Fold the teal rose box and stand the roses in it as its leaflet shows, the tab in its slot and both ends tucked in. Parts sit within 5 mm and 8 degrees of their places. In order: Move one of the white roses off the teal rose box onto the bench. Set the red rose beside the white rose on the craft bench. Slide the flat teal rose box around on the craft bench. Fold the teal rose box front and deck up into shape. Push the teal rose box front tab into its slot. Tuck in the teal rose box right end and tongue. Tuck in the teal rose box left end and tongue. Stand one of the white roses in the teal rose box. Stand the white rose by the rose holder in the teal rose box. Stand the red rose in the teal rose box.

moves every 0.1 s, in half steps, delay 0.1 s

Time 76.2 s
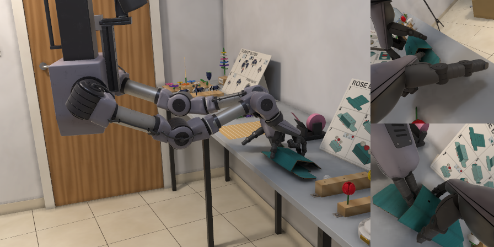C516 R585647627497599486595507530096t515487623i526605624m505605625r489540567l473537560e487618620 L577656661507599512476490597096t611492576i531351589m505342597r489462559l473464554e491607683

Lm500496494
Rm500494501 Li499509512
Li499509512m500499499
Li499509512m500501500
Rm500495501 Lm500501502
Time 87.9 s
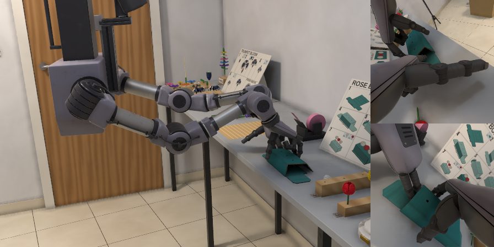C516 R581647624494599490595508529096t515487623i526606624m505606625r489540567l473537560e485622619 L576655660505598518477483596096t611492576i530357597m505343598r489462559l473464554e492603681

Li501496495m500496494
L496506501i500496495m500496494
Li500497495m500497495
Li500497495m500498497
Li500501500m500501502
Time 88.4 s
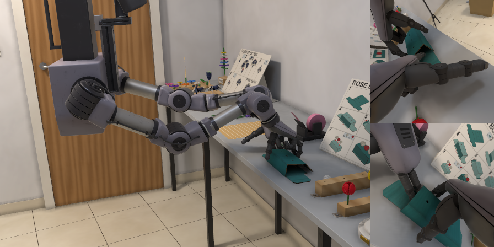C516 R580647624494599490595509529096t515487623i526605625m505606625r489540567l473537560e485622619 L576656662505598520477481595096t611492576i531350588m505338590r489462559l473464554e492603681

Li499506508m500504506
Li499509511m500507510
Li499507509m500509513
Li499507509m500510513
Li499505507m500510513
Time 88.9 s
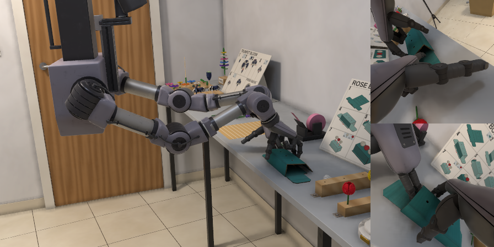C516 R580647624494599490595508529096t515487623i526604625m505606625r489540567l473537560e485622619 L576655661505598519477482596096t611492576i531355594m505341595r489462559l473464554e492603681

Lm500509512
Li499505506
Li499507508m500508510
Li499507508m500504506
Lm500500501
Li499506506m500497495
